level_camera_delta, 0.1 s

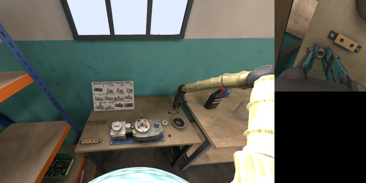R 420 732 680, 0 100 0, -97 0 -24, 24. Camera 1574, 0 61 79, 100 0 0

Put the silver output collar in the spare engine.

R500493500500499500476
